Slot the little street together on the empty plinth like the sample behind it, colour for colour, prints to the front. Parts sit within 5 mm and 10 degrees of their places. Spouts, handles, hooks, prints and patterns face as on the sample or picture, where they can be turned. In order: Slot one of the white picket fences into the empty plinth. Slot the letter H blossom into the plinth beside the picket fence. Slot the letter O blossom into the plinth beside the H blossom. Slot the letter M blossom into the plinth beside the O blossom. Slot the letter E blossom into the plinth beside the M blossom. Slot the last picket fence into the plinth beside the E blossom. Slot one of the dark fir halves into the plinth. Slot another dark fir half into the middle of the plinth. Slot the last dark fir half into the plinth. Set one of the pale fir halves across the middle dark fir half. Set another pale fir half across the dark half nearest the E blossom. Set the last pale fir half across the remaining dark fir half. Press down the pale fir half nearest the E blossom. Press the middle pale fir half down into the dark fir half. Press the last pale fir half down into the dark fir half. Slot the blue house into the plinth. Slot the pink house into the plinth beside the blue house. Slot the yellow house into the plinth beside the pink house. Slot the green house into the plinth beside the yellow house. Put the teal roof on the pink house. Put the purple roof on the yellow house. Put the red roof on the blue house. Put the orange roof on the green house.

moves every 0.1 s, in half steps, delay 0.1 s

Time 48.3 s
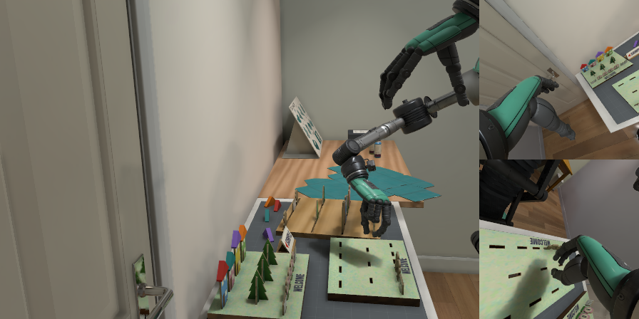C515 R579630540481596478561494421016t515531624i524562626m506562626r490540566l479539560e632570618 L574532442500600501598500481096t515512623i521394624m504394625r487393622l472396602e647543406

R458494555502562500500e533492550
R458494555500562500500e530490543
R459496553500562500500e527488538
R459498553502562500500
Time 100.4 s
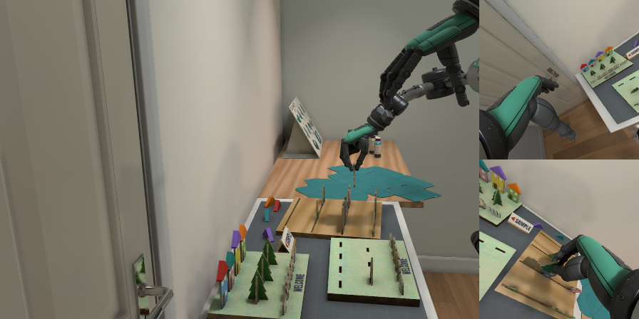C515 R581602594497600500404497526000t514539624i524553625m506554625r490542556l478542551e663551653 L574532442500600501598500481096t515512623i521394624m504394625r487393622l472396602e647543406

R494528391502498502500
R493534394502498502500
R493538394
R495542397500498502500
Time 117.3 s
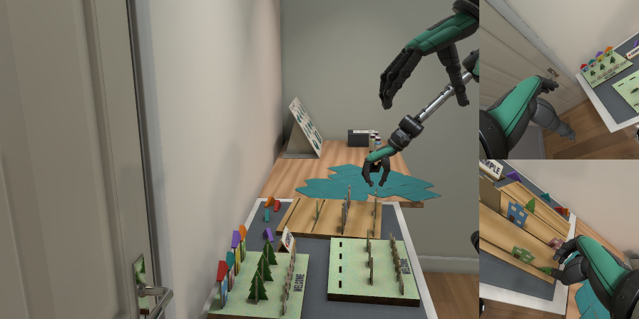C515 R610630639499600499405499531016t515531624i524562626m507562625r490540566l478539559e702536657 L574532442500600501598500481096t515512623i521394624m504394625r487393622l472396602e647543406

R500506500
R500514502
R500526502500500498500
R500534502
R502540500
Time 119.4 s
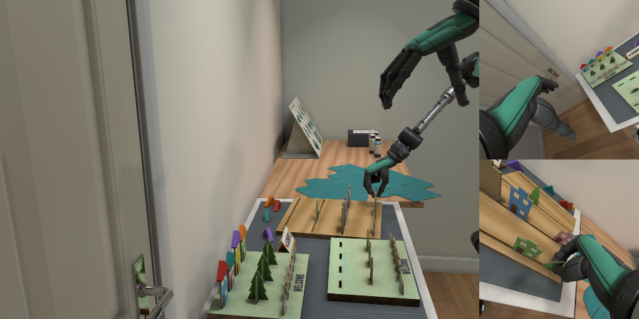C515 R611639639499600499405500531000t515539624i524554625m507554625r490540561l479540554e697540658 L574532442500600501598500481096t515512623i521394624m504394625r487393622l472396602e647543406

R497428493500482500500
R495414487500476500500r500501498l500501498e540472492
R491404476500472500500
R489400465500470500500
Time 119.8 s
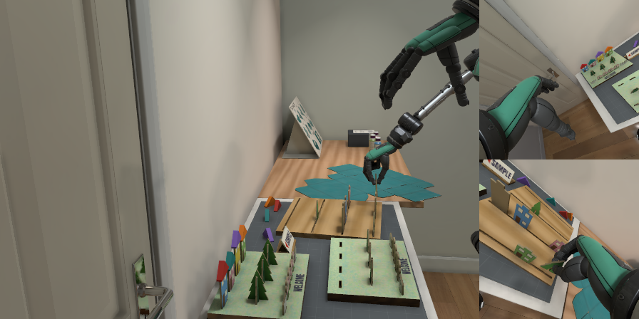C515 R610628638499600500403499522000t515539624i524554625m507554625r490540559l479540553e704534657 L574532442500600501598500481096t515512623i521394624m504394625r487393622l472396602e647543406

R485400454500468500500r500501499l500501499
R483404445498468500500
R478412436498468500500
R476418430500468500500r499502499
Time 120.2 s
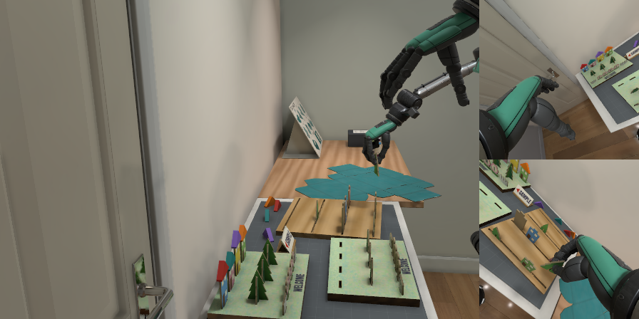C515 R607605629499600500400499499000t515539624i524554625m507554625r491541557l478541551e708530655 L574532442500600501598500481096t515512623i521394624m504394625r487393622l472396602e647543406

R473426421500468500500
R473432415500468500500
R471440410498468500500
R470446406498468500500
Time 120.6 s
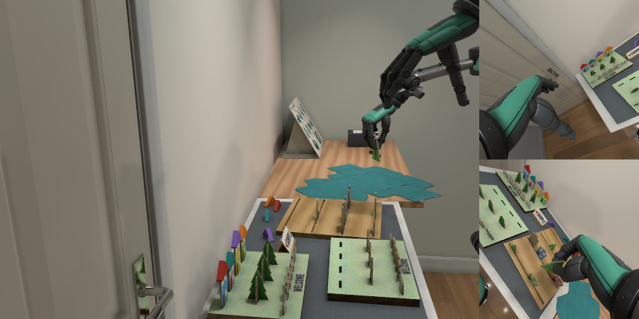C515 R603590614499600500403499476000t515539624i524554625m507554625r490543556l478542551e702533657 L574532442500600501598500481096t515512623i521394624m504394625r487393622l472396602e647543406

R469456404500468500500e409530508
R467462401500470500500e400524502
R466472397500470500500
R466480395500468500500
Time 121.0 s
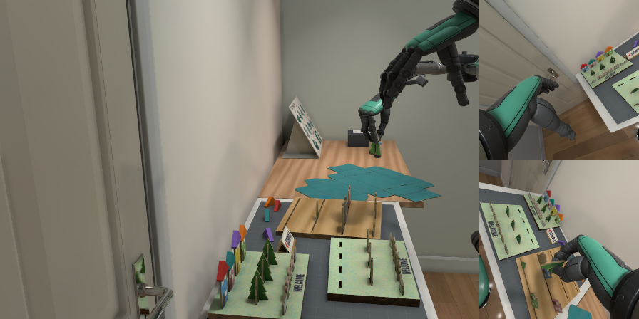C515 R597580594499600500411499455000t515539624i524554625m507554625r490543556l478542551e684539659 L574532442500600501598501481096t515512623i521394624m504394625r487393622l472396602e647543406

R466488395500468502500
R467496393498468502500
R467506393498470502500
R468516395500470500500e404518452
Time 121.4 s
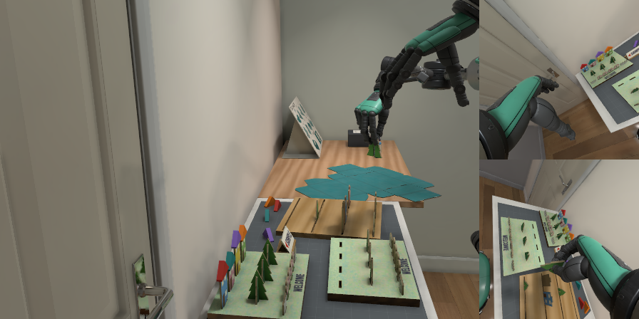C515 R590578573499600500423499436000t515539624i524554625m507554625r490543556l478542551e661544653 L574532442500600501598500481096t515512623i521394624m504394625r487393622l472396602e647543406

R470528400500468500500
R469538402500468502500
R472554408500470502500
R474566417500470502500
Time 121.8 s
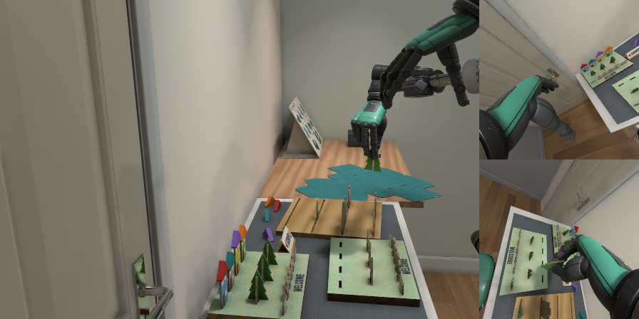C515 R584583552500600500439500421000t515539624i524554625m507554625r490543556l478542551e642548642 L574532442500600501598500481096t515512623i521394624m504394625r487393622l472396602e647543406

R478580428500468502500
R480590439500468502500
R485596454498470502500e478538457
R490596469498472502500
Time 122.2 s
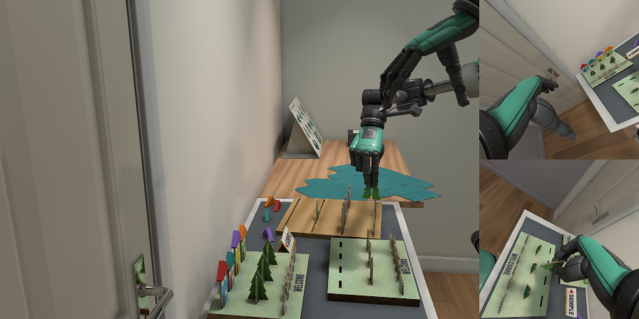C515 R579598536499600500458500409000t515539624i524554625m507554625r490543556l478542551e633556629 L574532442500600501598500481096t515512623i521394624m504394625r487393622l472396602e647543406

R493586484498476502500
R498570491500480502500
R498552498500486502500
R500536498500492500500
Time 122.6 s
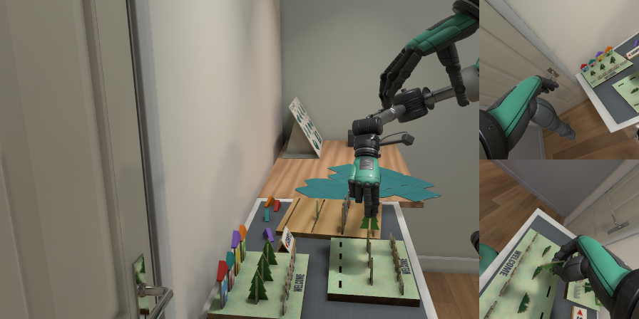C515 R577613531499600499473499404000t515539624i524554625m507554625r490543556l478542551e631563623 L574532442500600501598500481096t515512623i521394624m504394625r487393622l472396602e647543406

R500518500500496500500
hold
hold
hold
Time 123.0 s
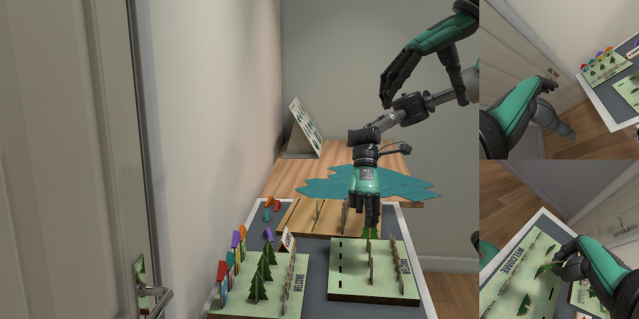C515 R577620531499600499479499402000t515539624i524554625m507554625r490543556l478542551e631565622 L574532442500600501598500481096t515512623i521394624m504394625r487393622l472396602e647543406

R501506504494504499500
R501512504488506500500
R501512504488506500500
R502508502492504498500
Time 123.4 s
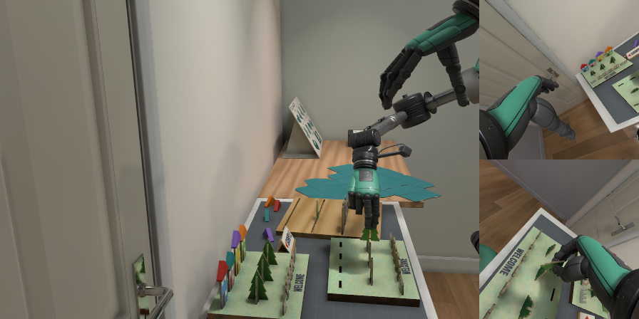C515 R577621531499600494476494403000t515539624i524554625m507554625r490543556l478542551e633567623 L574532442500600501598500481096t515512623i521394624m504394625r487393622l472396602e647543406

R500508500496502499500
R500514500
R500516500
R500516500
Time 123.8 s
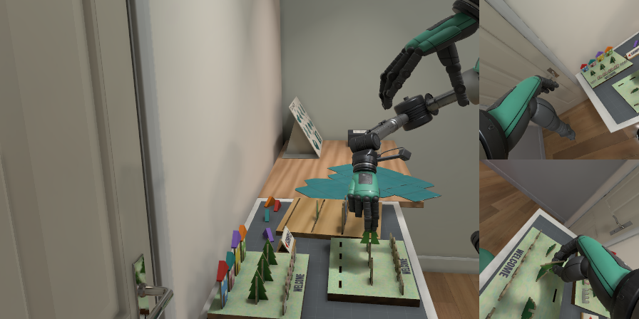C515 R577624531500600492475492404000t515539624i524554625m507554625r490543556l478542551e634568623 L574532442500600501598500481096t515512623i521394624m504394625r487393622l472396602e647543406

hold
hold
Rt501510497i498493497m499493497
R500502500
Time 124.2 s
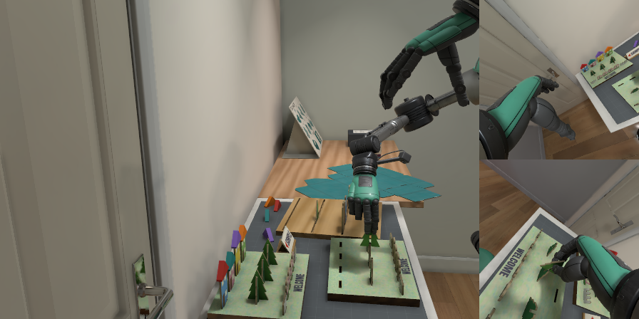C515 R577625531500600492475492404000t515539624i524554625m507554625r490543556l478542551e634569623 L574532442500600501598500481096t515512623i521394624m504394625r487393622l472396602e647543406

R500504500t502512496m499492496
R502508500t502515495i498493497
R502512498500500502500
R500520498
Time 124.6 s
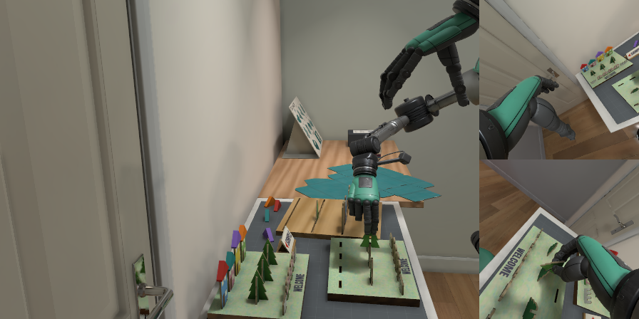C515 R577626531499600492475492404000t515539624i523553625m507553625r490543556l478542551e634570623 L574532442500600501598500481096t515512623i521394624m504394625r487393622l472396602e647543406

R500526498i499492497
R500526500
R500522500
R500514502
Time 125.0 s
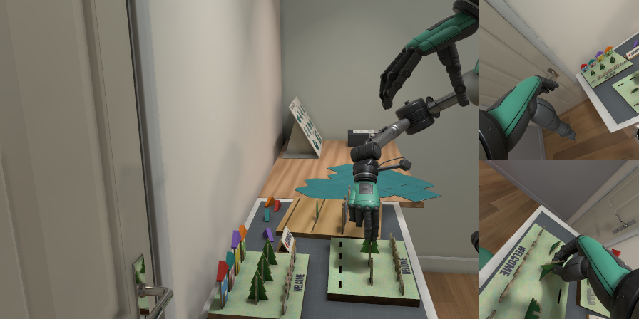C515 R577630531499600492475492404000t515539624i524553625m507553625r490543556l478542551e635571622 L574532442500600501598500481096t515512623i521394624m504394625r487393622l472396602e647543406

R500508500
hold
hold
Rt501512496i498494498m499495497
R500500500t500504499i499498499m500498499
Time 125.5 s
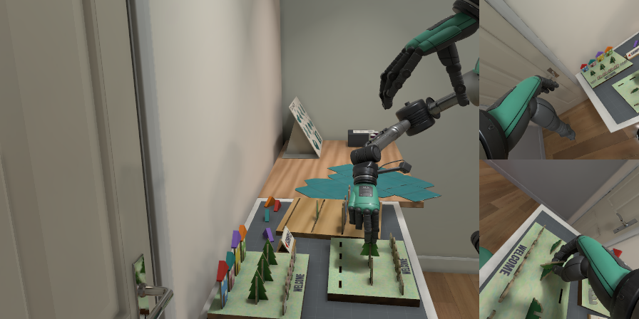C515 R577631531499600492475492404000t515539624i524553625m507553625r490543556l478542551e635572622 L574532442500600501598500481096t515512623i521394624m504394625r487393622l472396602e647543406

R500500500498498498500t500499500i500501500m500501500
Rt500499500m500501500
R500500500500500500500t500498500i500502500m500502500
Rt500498500i500502500m500502500
Rt500494500i500506500m500506500r500499501l500499501
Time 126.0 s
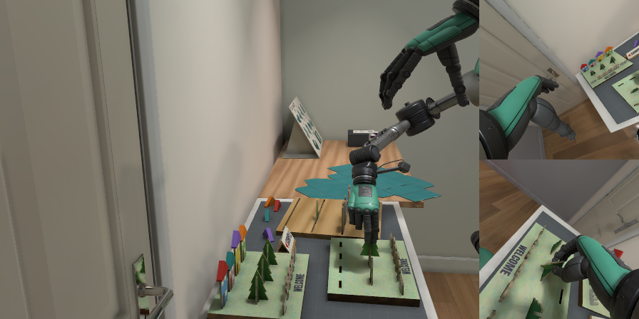C515 R577632531500600491475491403003t515537624i524555625m507555625r490543556l478542551e635572621 L574532442500600501598500481096t515512623i521394624m504394625r487393622l472396602e647543406

Ri500506500m500506500r500497503
Rt500497500i500505500m500505500r500498506l500499504
Rt500499500r500499504l500499504
Rr500500503l501499506
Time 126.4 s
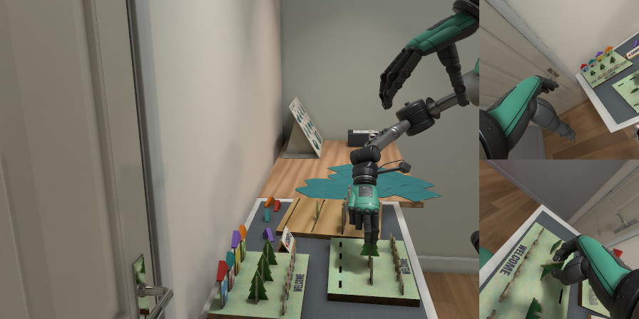C515 R577632531499600492475492403014t515532624i524560625m507561625r490541558l478541552e635572622 L574532442500600501598500481096t515512623i521394624m504394625r487393622l472396602e647543406

Ri500501500r500500502
Rr500500502l500500503
Rr500500502l500500502
Rr500500502
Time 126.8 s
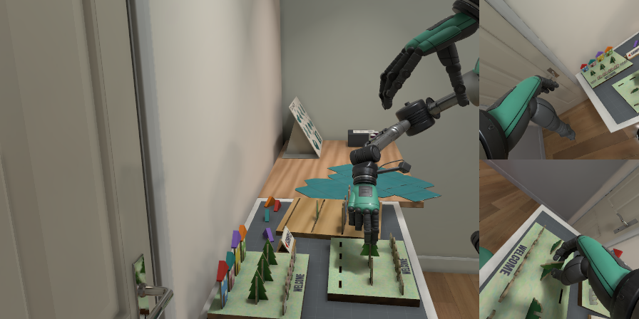C515 R577632531499600492475492403016t515531624i524562625m507562625r490540563l478540558e635572622 L574532442500600501598500481096t515512623i521394624m504394625r487393622l472396602e647543406

R500498500r500500502
R500488500r500500502
R500474500
R500464500
R500458502e494478511
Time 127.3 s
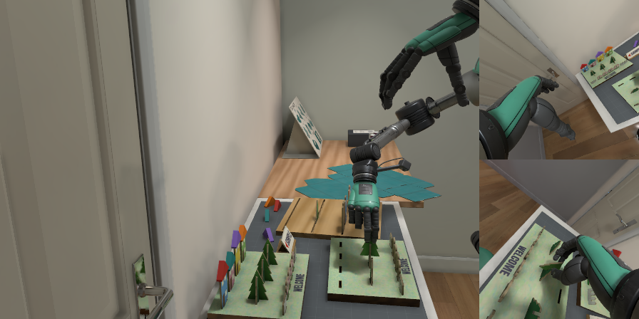C515 R577629531499600492475492403016t515531624i524562625m507562625r490540565l478539559e635571622 L574532442500600501598500481096t515512623i521394624m504394625r487393622l472396602e647543406

R498456508500508500500e496474518
R496458520500516498500
R489466545500528498500
R483474572502540500500
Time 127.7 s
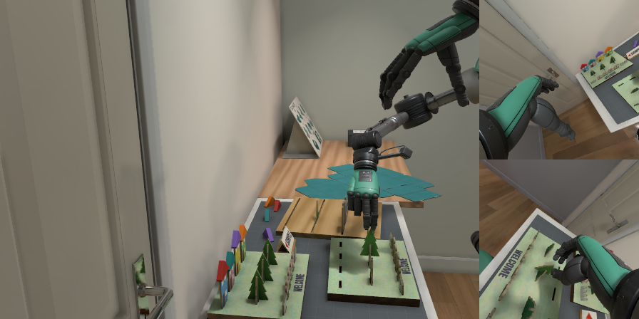C515 R577622532499600492472492404016t515531624i524562625m507562625r490540566l478539559e635567626 L574532442500600501598500481096t515512623i521394624m504394625r487393622l472396602e647543406

R478484596502550500500
R474492605502554498500
R473500611503558496500
R473504611503558496500
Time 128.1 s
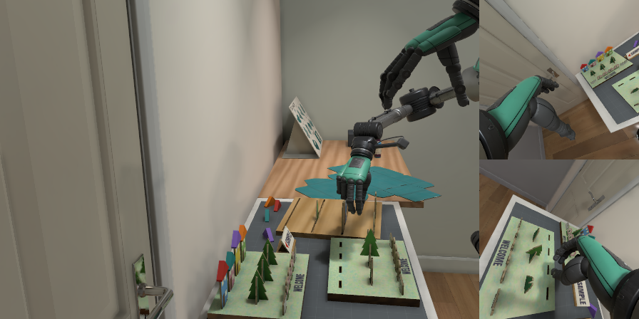C515 R572617550497600493441493419016t515531624i524562625m507562625r490540566l478539559e643564636 L574532442500600501598500481096t515512623i521394624m504394625r487393622l472396602e647543406

R474506609502558498500
R474508609504558499500
R474512609502558498500
R473514611503558496500e527492518
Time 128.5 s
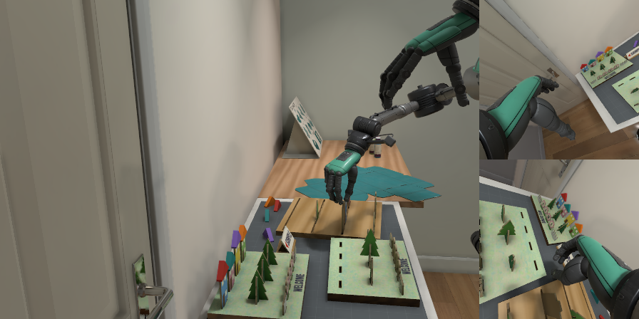C515 R567618573496600496414495449016t515531624i524562625m507562625r490540566l478539559e652562644 L574532442500600501598500481096t515512623i521394624m504394625r487393622l472396602e647543406

R473516611503558496500e520492514
R472518608502558498500
R475522603502556498500
R476522599500554498500
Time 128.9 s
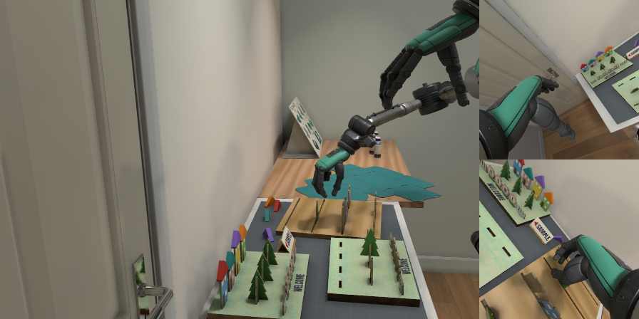C515 R561621595497600498401497488016t515531624i524562625m507562625r490540566l478539559e656561647 L574532442500600501598500481096t515512623i521394624m504394625r487393622l472396602e647544406

R478524585500546498500
R484524568500538498500
R489522545502526498500
R494518527502518498500
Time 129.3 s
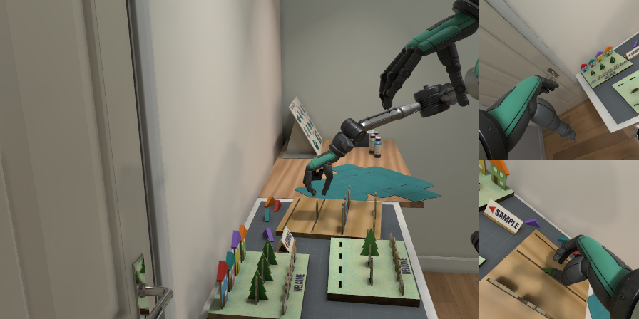C515 R557626613499600499402499521016t515531624i524562625m507562625r490540566l478539559e657563646 L574532442500600501598500481096t515512623i521394624m504394625r487393622l472396602e647543406

R498512510
R499504504500504500500
hold
hold
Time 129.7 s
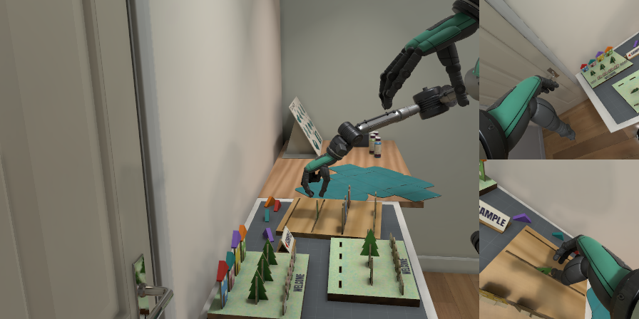C515 R556629616499600499404500529016t515531624i524562625m507562625r490540566l478539559e656565645 L574532442500600501598500481096t515512623i521394624m504394625r487393622l472396602e647543406

R500506498
R501516496
R501528496
R500536498
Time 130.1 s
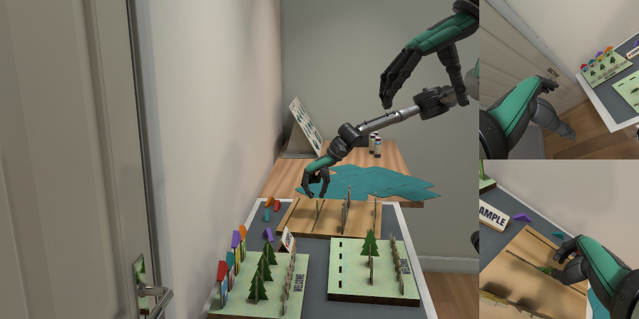C515 R556630616499600499404500529016t515531624i524562625m507562625r490540566l478539559e656565645 L574532442500600501598500481096t515512623i521394624m504394625r487393622l472396602e647543406

R502540500502500502500
R502542500t500503500i500498500m500498500e496510491
R500532500t500505500i500496500m500495500
R500520500500500500500t500505500
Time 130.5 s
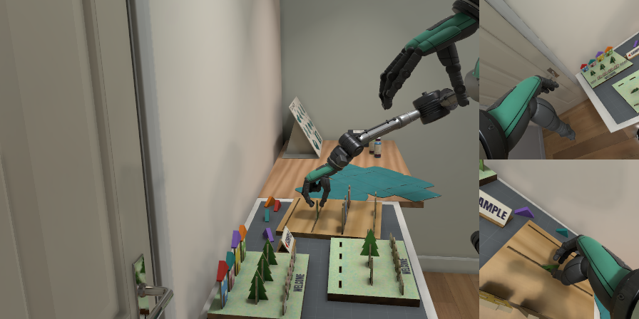C515 R556638616499600500404499529015t515532624i524562625m507562625r490540566l478539559e656568643 L574532442500600501598500481096t515512623i521394624m504394625r487393622l472396602e647543406

Rt500505500i500496500m500495500
R500502500t500505500i500496500m500495500
R500500500t500505500i500496500m500495500
Ri500495500m500495500
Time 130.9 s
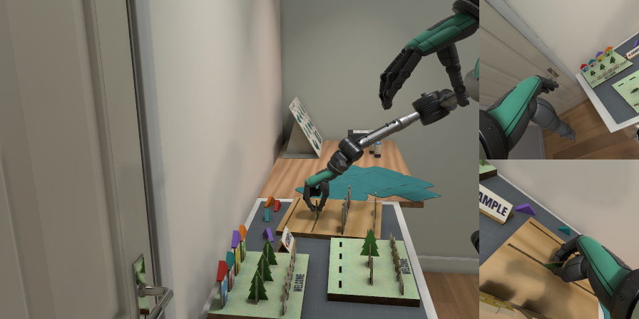C515 R556641616499600500404499529004t515538625i524557625m507556625r490540566l478539559e655568642 L574532442500600501598500481096t515512623i521394624m504394625r487393622l472396602e647543406

Rt500500499i500495500m500500499
Rt500505499i500499500m499498499
Rt501511497i499498499m499496498r500500499l501500499
Rt501516495i498497498m499494498r500500497l501500497
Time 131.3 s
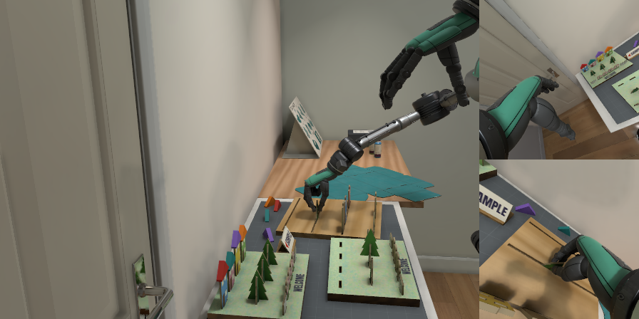C515 R556641616499600500404499529002t515537625i524554626m507554626r490540566l478539559e655568642 L574532442500600501598500481096t515512623i521394624m504394625r487393622l472396602e647543406

R500498500t502516494i498495497m499492496
R500488500i499494497r500500497
R500476500500498500500r500500497l501500498
R500462500500490500500t501514495l501501498
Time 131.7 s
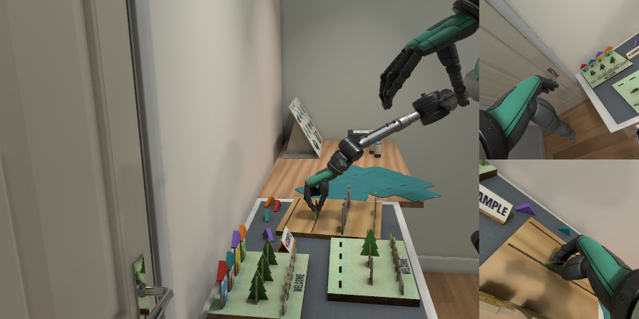C515 R556640616499600500404499529000t515540624i523555625m506554626r490540563l479539556e655568642 L574532442500600501598500481096t515512623i521394624m504394625r487393622l472396602e647543406

R501450496500480500500r500500497l500501498
R504434489500468500500
R509424477500458500500r500501497l500500498
R516420460498448500500
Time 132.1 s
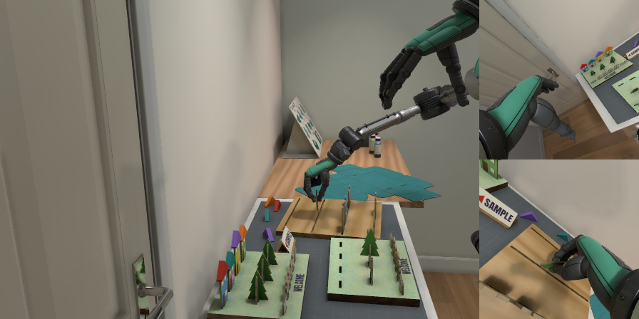C515 R556633616499600500402499520000t515540625i524555625m506554626r490540560l479540554e657564646 L574532442500600501598500481096t515512623i521394624m504394625r487393622l472396602e647543406

R522424441498442500500r500501498l500501498
R530436424498442500500
R534450413498442502500
R537466408498440500500r500501499l500501499e493486503
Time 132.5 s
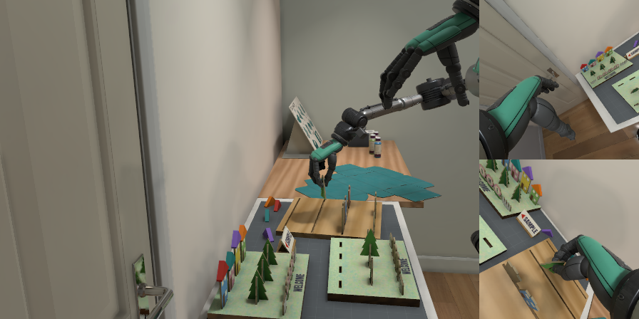C515 R560617606498600499401498484000t515540625i524555625m506554626r490541557l478541552e660557649 L574532442500600501598500481096t515512623i521394624m504394625r487393622l472396602e647543406

R538478404498440500500e484492497
R539490400498440500500e478502489
R539500400498442500500r499501499e475510485
R539506400498442500500
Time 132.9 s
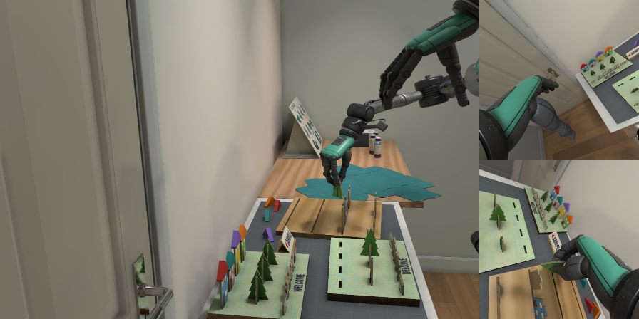C515 R569611585498600498419498441000t515540625i524555625m506554626r490542556l478542551e657556649 L574532442500600501598500481096t515512623i521394624m504394625r487393622l472396602e647543406

R539514402498442500500
R537520408498444500500
R534524415500448500500
R529526428500454500500
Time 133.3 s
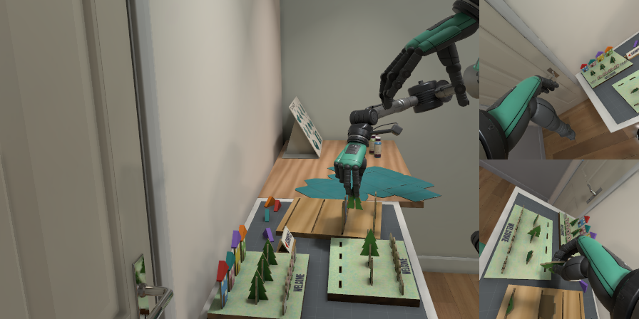C515 R577613565499600497449497414000t515540625i524555625m506554626r490542556l478542551e650560644 L574532442500600501598500481096t515512623i521394624m504394625r487393622l472396602e647543406

R522526443498462500500
R515524464498474500500
R508520479498482500500
R504512493
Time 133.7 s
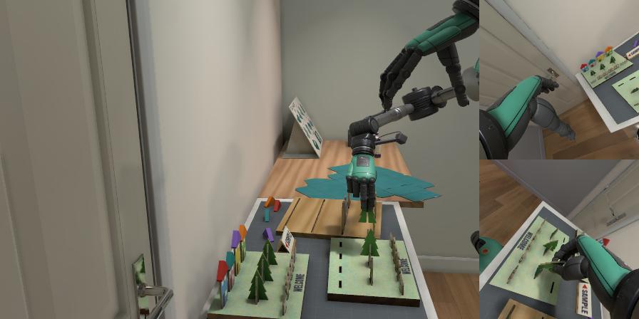C515 R581618553500600497474497404000t515540625i524555625m506554626r490542556l478542551e644564637 L574532442500600501598500481096t515512623i521394624m504394625r487393622l472396602e647543406

hold
hold
Rt501513495i498493497r500501500
R500500500500500502500
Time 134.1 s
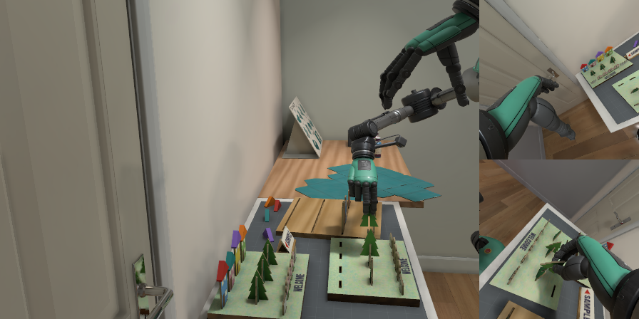C515 R582620552500600496478496403000t515540625i524555625m506554626r490542556l478542551e644565636 L574532442500600501598500481096t515512623i521394624m504394625r487393622l472396602e647543406

R502506500501496504500
R502510502501490506500
R502512502499490506500
R502508502499494506500
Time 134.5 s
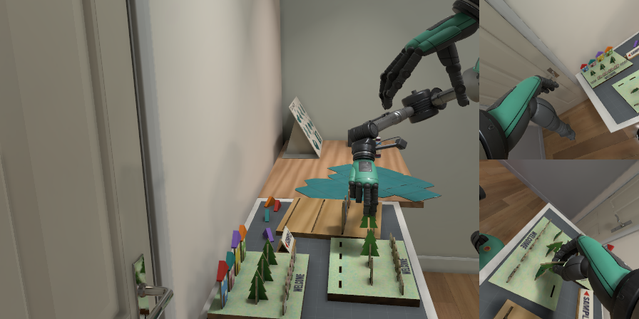C515 R582621553497600496482496402000t515540624i524554625m506554625r490543556l478542551e644565636 L574532442500600501598500481096t515512623i521394624m504394625r487393622l472396602e647543406

R502510500
R500512500
R500516500
R500516500e498500498
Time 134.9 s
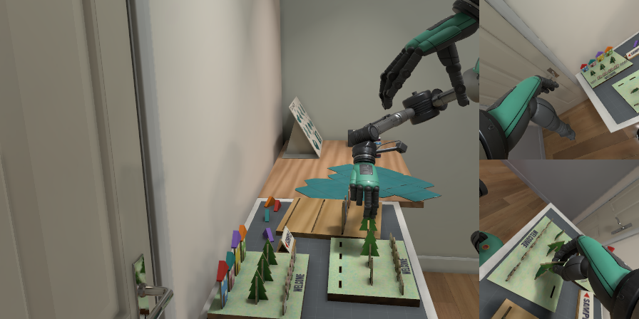C515 R582624553495600496484495401000t515540624i524554625m506554625r490543556l478542551e645566636 L574532442500600501598500481096t515512623i521394624m504394625r487393622l472396602e647543406

hold
R500506502
hold
hold
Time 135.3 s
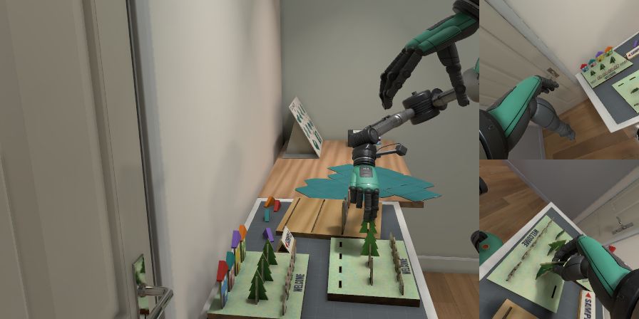C515 R582625553495600496484495401000t515540624i524554625m506554625r490543556l478542551e645566636 L574532442500600501598500481096t515512623i521394624m504394625r487393622l472396602e647543406

R500508498t501516494m500492496
R502514498t501518494i498492498m500491496
R502522498i498492497
R502526500
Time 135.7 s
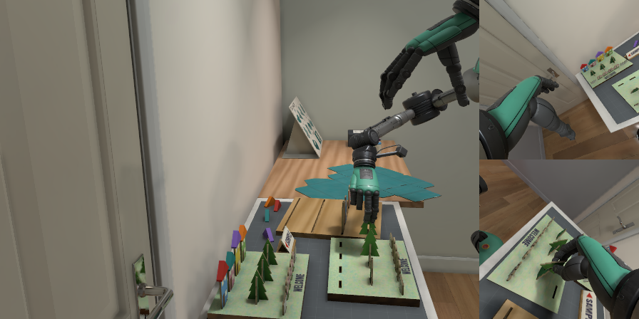C515 R582627552495600496484495401000t515540624i523554625m506554625r490543556l478542551e645567636 L574532442500600501598500481096t515512623i521394624m504394625r487393622l472396602e647543406

R500528500500502500500t501518493
R500524500
R500516500
hold
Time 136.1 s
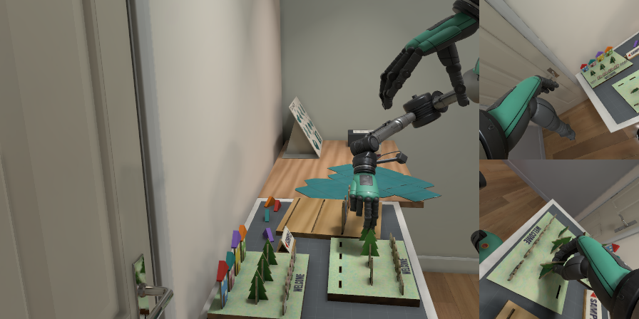C515 R582631552495600496483495402000t514540625i523554625m507554626r490543556l478542551e645569635 L574532442500600501598500481096t515512623i521394624m504394625r487393622l472396602e647543406

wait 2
Rt501513495i499494497m499493496
Rt500505499i500498499m500497499
Rt500499500i500501500m500501500
Rt500499500i500501500
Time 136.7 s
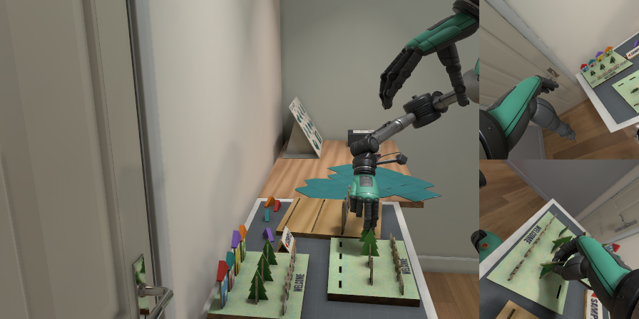C515 R582632552495600496483495402000t514539625i524554625m506554626r490543556l478542551e645569635 L574532442500600501598500481096t515512623i521394624m504394625r487393622l472396602e647543406

Rt500499500i500502500m500502500
Rt500498500i500503500m500503500
R500498500t500494499i500506500m500506499r500499501l500499501
Rt501492499i500506501m500506500r500499502l500500503
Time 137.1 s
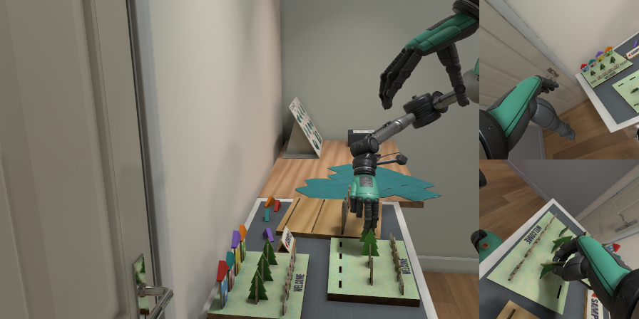C515 R582632552495600496483495402005t514537625i524557625m507557626r490543556l478542551e645569635 L574532442500600501598500481096t515512623i521394624m504394625r487393622l472396602e647543406

R500498500t501494500i500504501r500498506l500499504
Rt500498500m500502500r500499504l501498506
Rr500499507l501498503
Rt500501500l500499502
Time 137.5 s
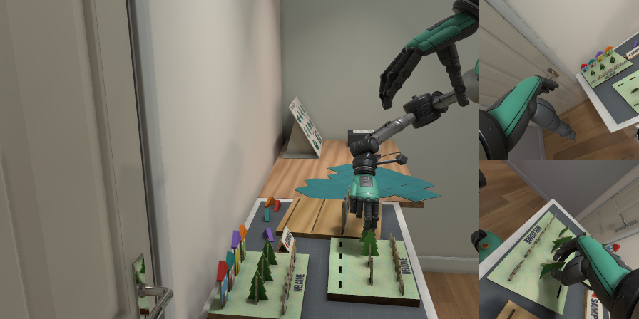C515 R582632552495600496483495402017t515531625i524562626m507562625r490541561l478540556e645569635 L574532442500600501598500481096t515512623i521394624m504394625r487393622l472396602e647543406

Rr500499503l500500502
Rr500500502
hold
R500498500
R500488500l501499501
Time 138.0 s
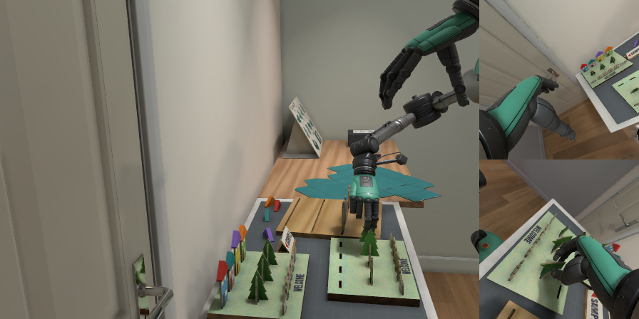C515 R582632552495600496483495402016t515531625i524562626m507562625r490540566l478540559e645569635 L574532442500600501598500481096t515512623i521394624m504394625r487393622l472396602e647543406

R500476500
R500466500
R500462500500502500500
R501458504500512500500
